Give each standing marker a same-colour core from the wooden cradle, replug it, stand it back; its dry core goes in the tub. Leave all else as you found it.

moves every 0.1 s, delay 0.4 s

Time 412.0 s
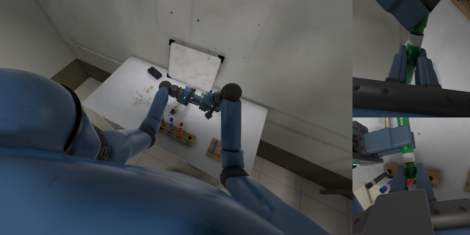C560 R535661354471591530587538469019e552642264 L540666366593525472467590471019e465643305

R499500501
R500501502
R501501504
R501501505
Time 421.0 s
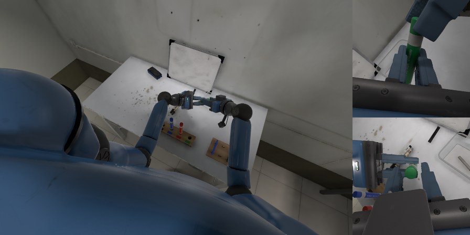C560 R541657364460559570591521534034e556648248 L540667369594532514498544410019e460650284

R500500500
hold
hold
hold
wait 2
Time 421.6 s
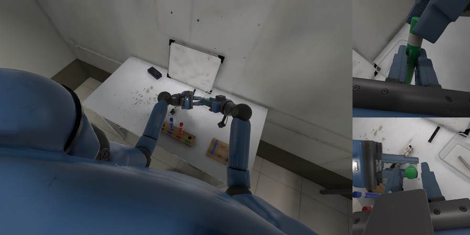C560 R541657364460559570591521534029e556648248 L540667369594532514498544410019e460650284

L500500500500500500520
hold
hold
hold
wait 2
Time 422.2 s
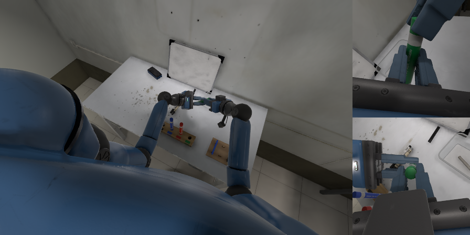C560 R541657364460559570591521534019e556648248 L540667369593532514498544410025e460650284

L497498499
L492497498
L485495498
R499500499 L476492498
R495502492498499498500 L470492502
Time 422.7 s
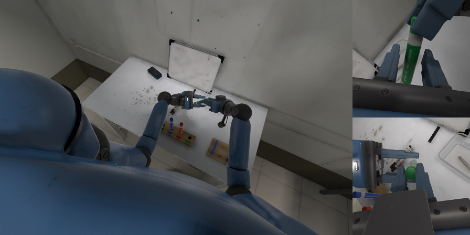C560 R541657364460559570591521534019e556648248 L540667369594532514498544410039e460650285

R488506482496497495500 L468495510
R480510472493495492500 L465498518
R474514463490493489500 L459500525
R474514461489491487500 L457500527
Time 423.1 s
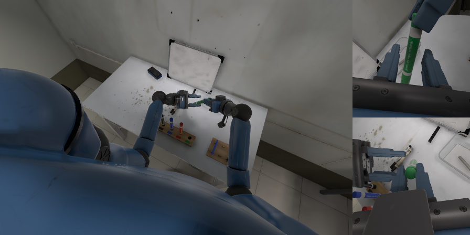C560 R540658362460561569591521535019e555649247 L530664369593532514499544410039e458651282

R477513465489491487500 L458500526
R484509475489492487500 L466500521
R493506486488492487500 L479500514
R497503488489492488500 L490500507
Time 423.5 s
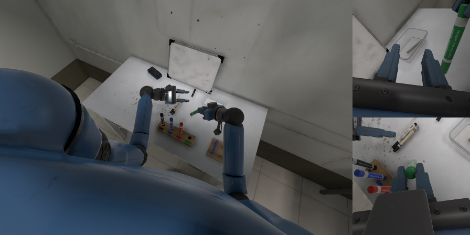C560 R531662350464573558591513540019e553650243 L515663377594532514499544410039e456650288

R495502482490493489500 L497500502
R491503477493495492500
R488506475 L500499499500499500500
R490508479499499499500 L500499499
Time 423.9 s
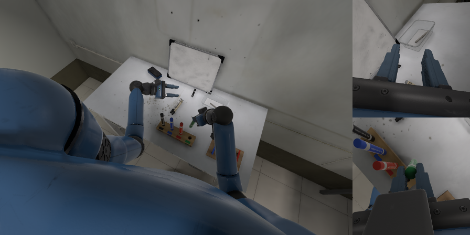C560 R526666340473588540586503550019e551649244 L503664385594532514498544410039e453647297

R495507489
R499504497
hold
hold
